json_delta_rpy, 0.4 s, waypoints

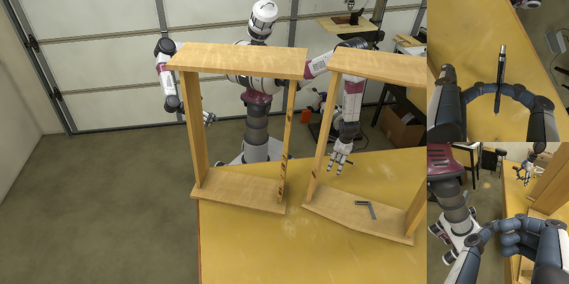R 385 -14 240, -58 68 -45, 65 72 25, 0, tips 0 1 145, 23 11 108, 0 11 108, -23 11 108. L 122 561 82, -15 -2 -99, -99 -3 15, 2, tips 0 12 128, 23 -84 143, 0 -7 130, -23 -77 145. Camera 1290 853 1137, -54 -54 -64, -66 75 -7

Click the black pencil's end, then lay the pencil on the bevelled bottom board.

{"right": {"position": {"x": 0.7, "y": -0.3, "z": -0.3}, "thumb": {"thumb_x": 0.0, "thumb_y": -0.2, "thumb_z": 0.0}, "index": {"index_x": 0.0, "index_y": 0.1, "index_z": -0.1}, "middle": {"middle_x": 0.0, "middle_y": 0.5, "middle_z": 0.5}, "ring": {"ring_x": 0.0, "ring_y": 0.1, "ring_z": -0.1}}, "left": {"position": {"x": 150.2, "y": 74.0, "z": -3.1}, "rotation": {"roll": 2.4, "pitch": -13.5, "yaw": -15.0}, "grip": 0.00, "thumb": {"thumb_x": 0.0, "thumb_y": -9.0, "thumb_z": -5.0}, "index": {"index_x": 0.0, "index_y": -5.7, "index_z": -3.5}, "middle": {"middle_x": 0.0, "middle_y": 16.0, "middle_z": -12.0}, "ring": {"ring_x": 0.0, "ring_y": -0.8, "ring_z": 0.1}}}
